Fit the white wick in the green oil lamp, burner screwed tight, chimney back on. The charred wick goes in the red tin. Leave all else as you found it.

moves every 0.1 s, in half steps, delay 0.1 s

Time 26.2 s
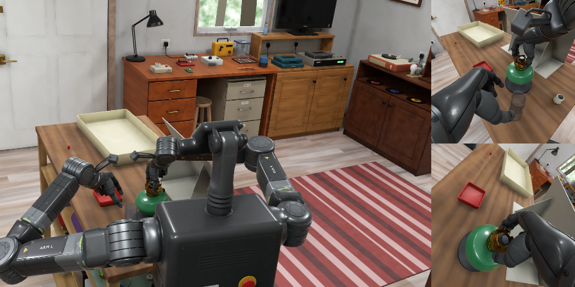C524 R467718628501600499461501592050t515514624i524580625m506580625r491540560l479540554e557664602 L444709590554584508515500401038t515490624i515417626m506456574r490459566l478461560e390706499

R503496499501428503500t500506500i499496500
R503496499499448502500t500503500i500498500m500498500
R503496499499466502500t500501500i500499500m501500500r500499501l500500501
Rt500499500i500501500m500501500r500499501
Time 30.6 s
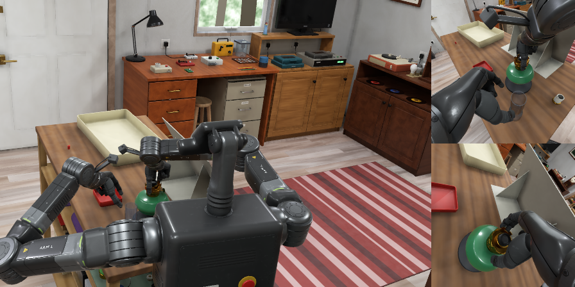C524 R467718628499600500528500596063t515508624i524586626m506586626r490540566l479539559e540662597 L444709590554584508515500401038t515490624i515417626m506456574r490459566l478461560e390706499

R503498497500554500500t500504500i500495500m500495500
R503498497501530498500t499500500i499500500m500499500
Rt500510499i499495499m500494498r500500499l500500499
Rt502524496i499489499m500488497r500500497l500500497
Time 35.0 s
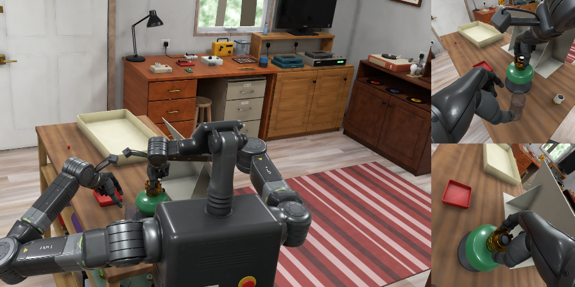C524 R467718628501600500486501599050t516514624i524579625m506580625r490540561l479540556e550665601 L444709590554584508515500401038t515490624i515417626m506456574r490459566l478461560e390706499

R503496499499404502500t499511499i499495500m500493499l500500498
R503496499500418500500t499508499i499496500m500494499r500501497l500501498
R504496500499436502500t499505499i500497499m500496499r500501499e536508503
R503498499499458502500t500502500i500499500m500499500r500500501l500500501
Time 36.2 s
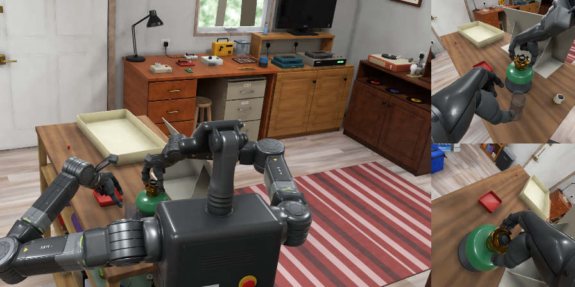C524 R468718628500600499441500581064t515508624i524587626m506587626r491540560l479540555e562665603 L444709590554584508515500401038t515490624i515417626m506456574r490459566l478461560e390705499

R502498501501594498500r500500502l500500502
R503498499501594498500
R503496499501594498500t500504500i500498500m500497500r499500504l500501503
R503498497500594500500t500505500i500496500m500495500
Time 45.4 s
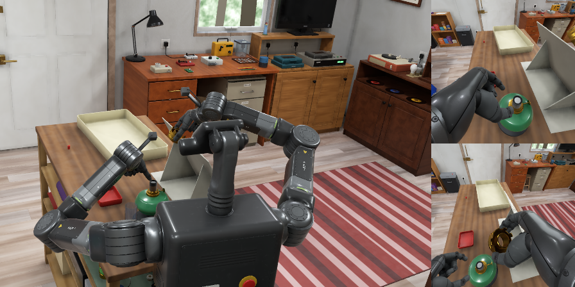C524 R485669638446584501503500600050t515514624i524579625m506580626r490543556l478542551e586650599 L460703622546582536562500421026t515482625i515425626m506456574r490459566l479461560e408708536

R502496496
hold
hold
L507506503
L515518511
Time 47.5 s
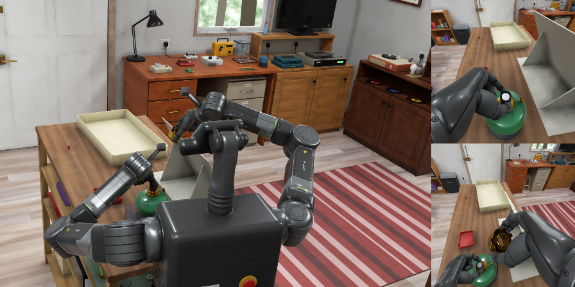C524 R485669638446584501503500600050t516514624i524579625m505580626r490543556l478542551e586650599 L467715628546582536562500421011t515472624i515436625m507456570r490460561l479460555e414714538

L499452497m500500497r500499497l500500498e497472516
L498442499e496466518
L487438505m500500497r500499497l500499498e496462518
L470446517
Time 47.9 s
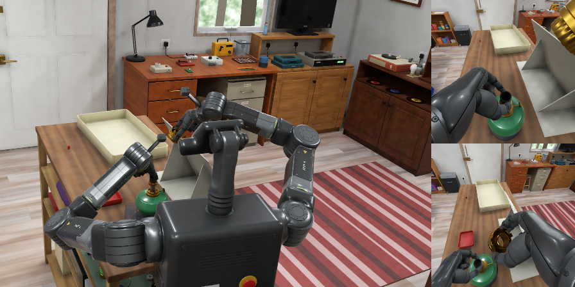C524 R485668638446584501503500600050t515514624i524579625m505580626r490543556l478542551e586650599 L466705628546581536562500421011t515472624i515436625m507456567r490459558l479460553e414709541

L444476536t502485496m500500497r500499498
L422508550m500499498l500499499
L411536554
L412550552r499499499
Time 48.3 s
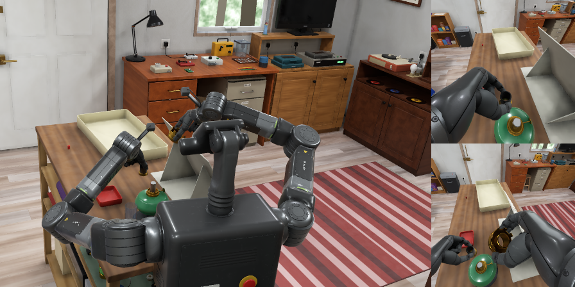C524 R485669638446584501503500600050t515514624i524579625m505580626r490543556l478542551e586650599 L454702636546582535562499421011t515472624i515436625m507455563r490458556l478459551e412704542

L417558550503498499500
L420560549
L423564548
L423562548
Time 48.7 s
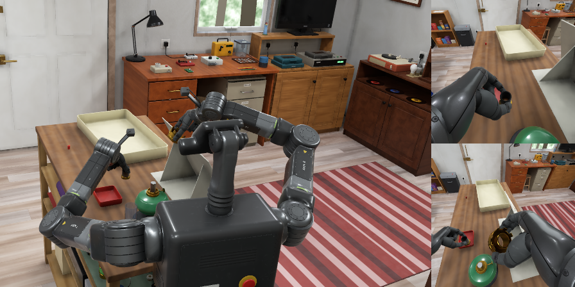C524 R485669637446584501503500600050t515514624i524579625m505580626r490543556l478542551e586650599 L437714647546581536562499421011t515472624i515436625m507455563r489457556l478458551e411707540

L425564547
L429562544
L447558533
L466552522
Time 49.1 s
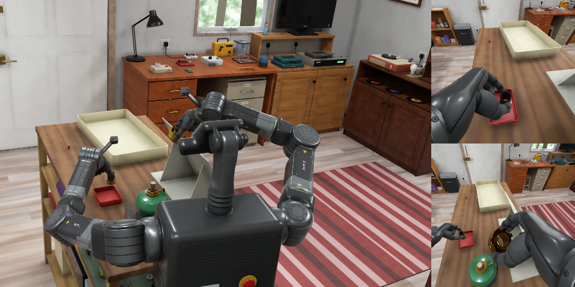C524 R485669638446584501503500600050t515514624i524579625m505580626r490543556l478542551e586650599 L422727657546581536562499421011t515472624i515436625m507455563r489457556l478458551e414707542

L485546509
L497538501e504508500
L501520498
hold
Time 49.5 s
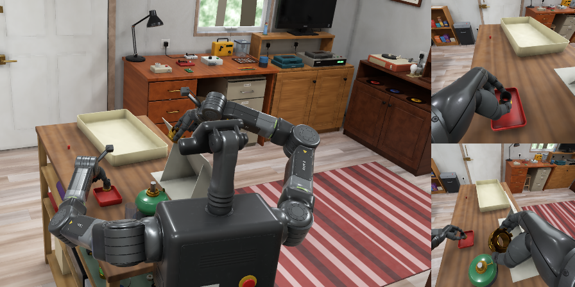C524 R485669637446584501503500600050t515514624i524579625m505580626r490543556l478542551e586650599 L419737659546581536562500422011t515472624i515436625m507455563r489457556l478458551e416708544

hold
hold
L503512503
L504528511
L503536508
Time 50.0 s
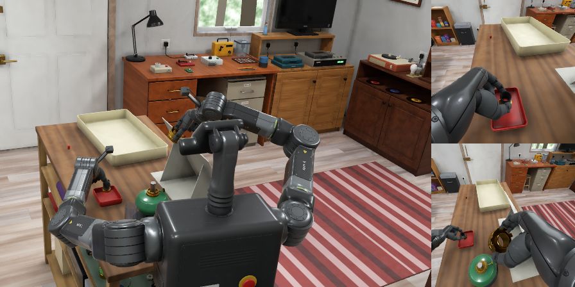C524 R485668637446584501503500600050t515514624i524579625m505580626r490543556l478542551e586650599 L419738660546581536562500422011t515472624i515436625m507455563r489457556l478458551e417708544

L503530503
L501522498
L502516496t502489497i502511497
L502508496t501496499i501504499
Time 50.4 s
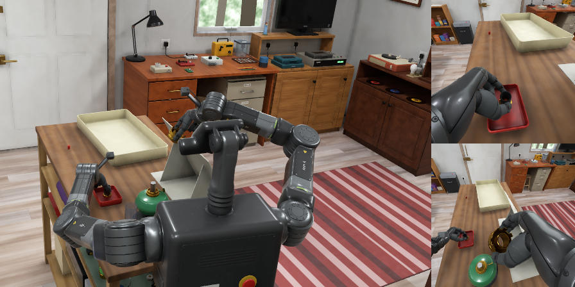C524 R485669638446584501503500600050t515514624i524579625m505580626r490543556l478542551e586650599 L419745661546581536562500422011t515472624i515436625m507455563r489457556l478458551e419710545

L501502498t500501500i500499500
L501498498t500501500i500499500
Rt500524496m501489497 Lt500502500i500498500
Lt500502500i500498500
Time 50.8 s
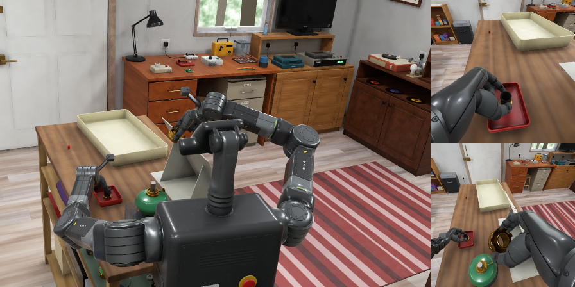C524 R485668637446584501503500600050t515514624i524579625m505580626r490543556l478542551e586650599 L419746661546581536562500422014t515473624i515434625m507455563r489457556l478458551e420710545

Lt500506500i500494500m500501502r500501501l500501501
Lt500508500i500492500m500501505r501503503l500501504
Rt503523496i498488498 Lt500506500m500502507r500502506l500501503
L498492495i500496500m500501507r500501504l501501506
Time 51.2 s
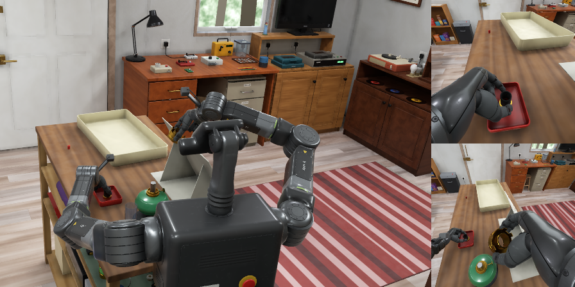C524 R485669638446584501503500600050t514514624i524578625m506580625r490543556l478542551e586650599 L419746661546581536562500422021t515478624i515429625m507456565r490459557l478459552e420710545

L493482490m499500506r500500503l501501504
Rt503525495 L487470485r500500502l501501504
L481456480r500500502
L492444470500504500500m500500501r500500502
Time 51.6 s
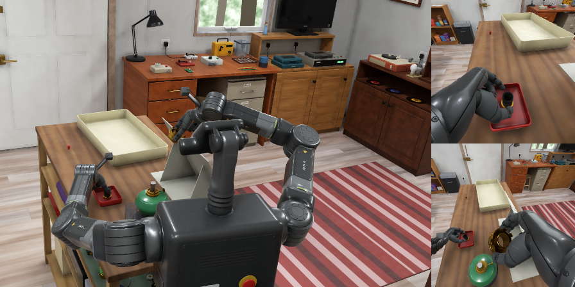C524 R485669638446584501503500600050t515514624i524578625m506579625r490543556l478542551e586650599 L418743660546581536562500422026t515481624i515425625m506457573r490460562l478461558e418710544

Rt502527495i498487498m501488497 L519434458500506500500r500500502l500500501
L549432448500510500500r500500502
L565432444500512500500r500500502
Rt502526495m500488497 L573432443499514502500e473494472
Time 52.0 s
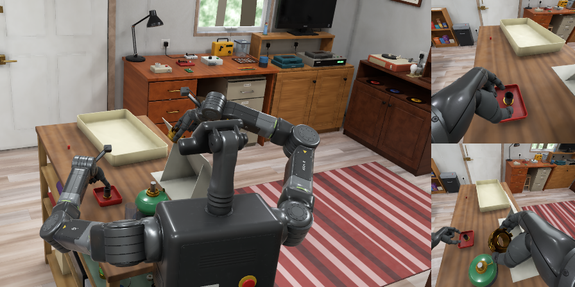C524 R485668637446584501503500600050t515514624i524579625m506579625r490543556l478542551e586650599 L420731652547581535560500420026t515482624i515425625m506457574r490460565l478461559e411710538

R503498499 L577432443499514502500e476488480
Rt502525495 L577432443498514499500
L575432442498514499500
L575430442500514500500
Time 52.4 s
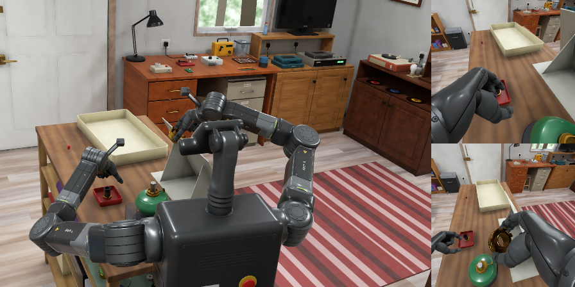C524 R485669637446584501503500600050t515514624i524579625m506579625r490543556l478542551e586650599 L435718640549582531552501415026t515482624i515425625m506457574r490460566l478461559e406709533

L575430442499514502500
L577430443497514501500
L576430445498516499500
L579432444498516499500
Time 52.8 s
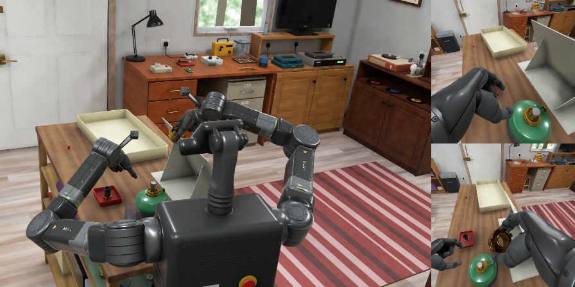C524 R485669637446584501503500600050t515514624i524579625m506579625r490543556l478542551e586650599 L449704629550582526545501410026t515482624i515425625m506457574r490460566l478461559e405705533

L578440441500514500500
L582452437499516502500
L585472436499518502500
L584504438497520501500e511504510
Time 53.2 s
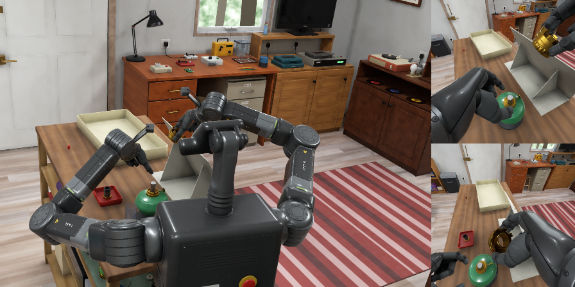C524 R485669638446584501503500600050t515514624i524579625m506579625r490543556l478542551e586650599 L465693617553583521535501406026t515482624i515425625m506457574r490460566l478461559e406701537

L578538441497520501500e508524497
L565568451500520500500e508542484
L551588462500518500500
Rt503524495i499488498m500489497 L538596469500516500500
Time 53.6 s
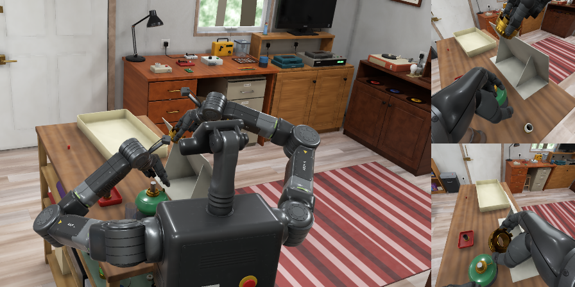C524 R485669638446584501503500600050t515514624i524579625m506579625r490543556l478542551e586650599 L481699605554583513522501402026t515482624i515425625m506457574r490460566l478461559e408706537

L534602474500514500500
L531602475499512502500
L529600476499512502500
L524584480500510500500
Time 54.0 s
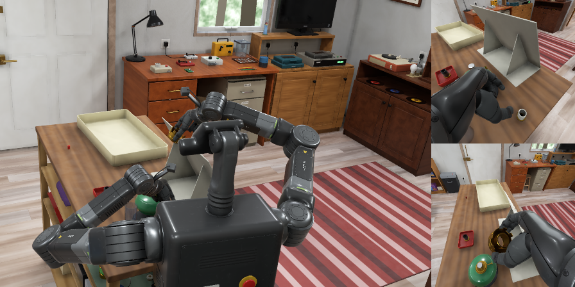C524 R485669638446584501503500600050t516514624i524579625m506579625r490543556l478542551e586650599 L489720599555584507512500401026t515482624i515425625m506457574r490460566l478461559e409718529

L518564484500508500500
L511536490
L506514496
L503502499
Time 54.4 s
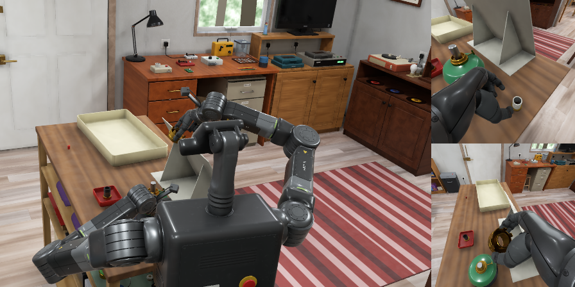C524 R485669638446584501503500600050t516514624i524579625m506579625r490543556l478542551e586650599 L492734596555584503506500400026t515482624i515425625m506457574r490460566l478461559e411725523

Rt501523496m501490498
hold
L501500498
L509510500
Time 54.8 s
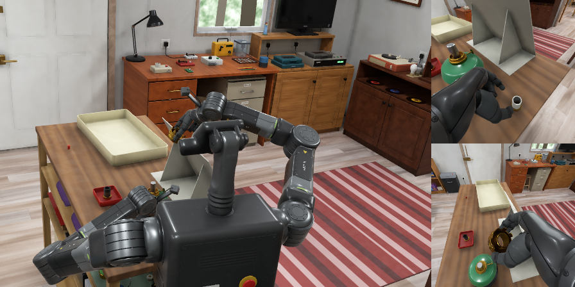C524 R485669638446584501503500600050t516514624i524579625m506580625r490543556l478542551e586650599 L493735596555584504506500400026t515482624i515425625m506457574r490460566l478461559e411725523

L518524499
L524536500
L527538499
L527534499
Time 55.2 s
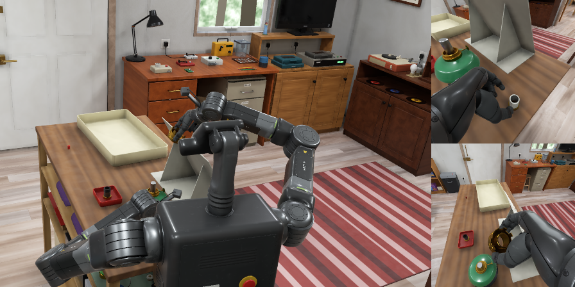C524 R485669638446584501503500600050t515514624i524579625m506580625r490543556l478542551e586650599 L496739596554584503506500400026t515482624i515425625m506457574r490460566l478461559e413727523

L520528500t500498500i500503500e513512500
Rt502524496m500489498 L515522500t500492500i500508500e509506500
L512516499t500489500i500511500
L507508499t500499500i500502500
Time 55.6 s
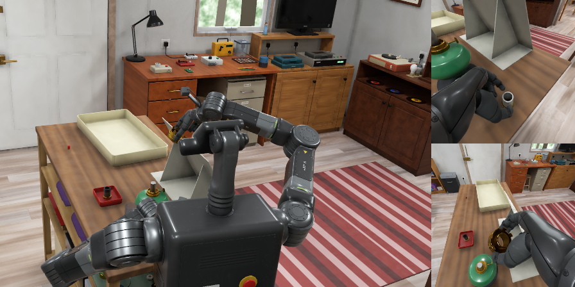C524 R485668638446584501503500600050t515514624i524579625m506580625r490543556l478542551e586650599 L500746596555584503506500400022t515479624i515428625m506457574r490460566l478461559e416730523

Lt501494499i501507498m500500499r500500499l501500499
L501498498t500499500i500503500m500500501r500499500l501500500
hold
Li499500500m500500501r500500501
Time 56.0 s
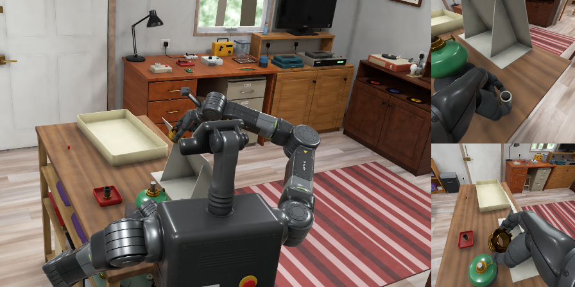C524 R485669638446584501503500600050t516514624i524579625m506580626r490543556l478542551e586650599 L501747596555584503506500400013t515473624i516435625m506457573r490460565l479461559e417731522

Lt501494499i501506498m500500498r500500498l500500498
Lt501488497i502512496m500500497r500500497
L499492497t501487496i502512496m500500497l500500497
L499478497t501485496i502514496m500500497r500500497l501500497
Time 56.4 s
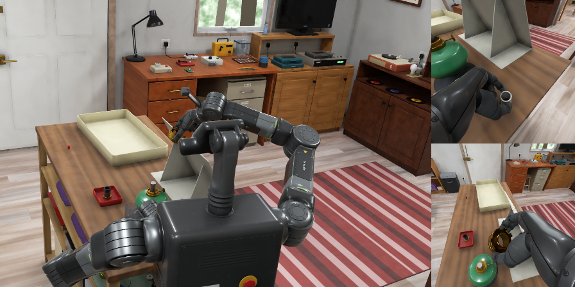C524 R485669638446584501503500600050t516514624i524579625m506580626r490543556l478542551e586650599 L501747596555584503506500400011t515472624i516436625m506457573r490460564l479461558e417731522

L498458499m500500497r500500497
L497440501m500500497l501499498
L492420507m500500497r500500497l500500498
L485402513m500500497l500500498
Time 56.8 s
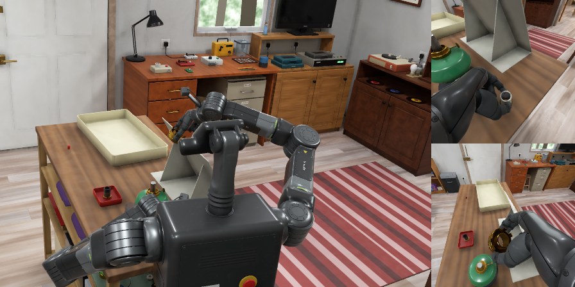C524 R485669638446584501503500600050t516514624i524579625m506580626r490543556l478542551e586650599 L500740597555584504506500400010t515472624i516436625m506457569r490460561l479460555e417729525

L480392519
L477386520m500500497r500499498l500499498
L471388524e487432547
L464392530
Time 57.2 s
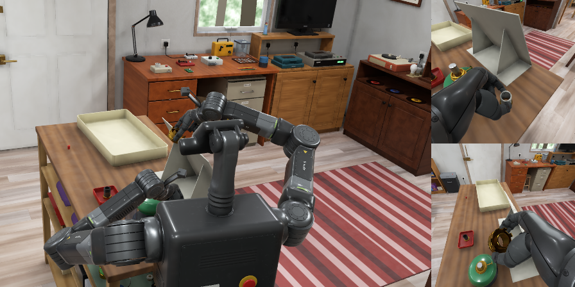C524 R485669638446584501503500600050t516514624i524579625m506580626r490543556l478542551e586650599 L497719600555584504506500400010t515471624i516436625m506456566r490460558l479460553e415719535

L449408543m500499498r499499499l500499499
L437430555
L424458569
L417480574m500499499r500499499
